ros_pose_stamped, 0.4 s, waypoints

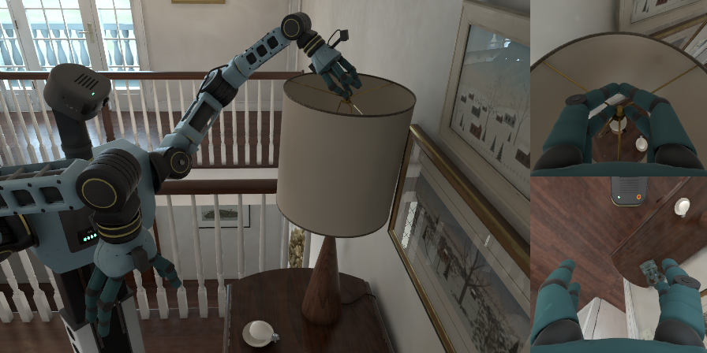R 492 -127 1474, 0 0 -100, 0 100 0, 112, tips 19 -66 131, 19 66 131, -19 66 131, -19 -66 131. L 414 604 1632, 74 21 -64, 27 -96 0, 0, tips 19 7 130, 19 -6 130, -19 -12 132, -19 16 131. Camera 951 -326 1973, -58 64 -51, 74 68 1
right_pose: {position: {x: 0.4925, y: -0.1270, z: 1.4744}, orientation: {x: -0.001, y: -1.000, z: 0.000, w: 0.000}}
right_gripper: {position: 0.1117}
right_thumb: {thumb_x: 0.0186, thumb_y: -0.0658, thumb_z: 0.1312}
right_index: {index_x: 0.0186, index_y: 0.0657, index_z: 0.1312}
right_middle: {middle_x: -0.0186, middle_y: 0.0657, middle_z: 0.1312}
right_ring: {ring_x: -0.0186, ring_y: -0.0657, ring_z: 0.1312}
left_pose: {position: {x: 0.4142, y: 0.6037, z: 1.6319}, orientation: {x: -0.898, y: -0.125, z: -0.418, w: 0.056}}
left_gripper: {position: 0.0000}
left_thumb: {thumb_x: 0.0188, thumb_y: 0.0070, thumb_z: 0.1302}
left_index: {index_x: 0.0186, index_y: -0.0064, index_z: 0.1301}
left_middle: {middle_x: -0.0186, middle_y: -0.0119, middle_z: 0.1317}
left_ring: {ring_x: -0.0186, ring_y: 0.0159, ring_z: 0.1312}

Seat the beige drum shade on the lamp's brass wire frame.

right_pose: {position: {x: 0.4920, y: -0.1279, z: 1.4746}, orientation: {x: -0.001, y: -1.000, z: 0.000, w: 0.000}}
left_pose: {position: {x: 0.4120, y: 0.6045, z: 1.6390}, orientation: {x: -0.898, y: -0.125, z: -0.418, w: 0.057}}
left_thumb: {thumb_x: 0.0188, thumb_y: 0.0053, thumb_z: 0.1295}
left_index: {index_x: 0.0186, index_y: -0.0039, index_z: 0.1294}
left_middle: {middle_x: -0.0186, middle_y: -0.0058, middle_z: 0.1287}
left_ring: {ring_x: -0.0186, ring_y: 0.0105, ring_z: 0.1293}
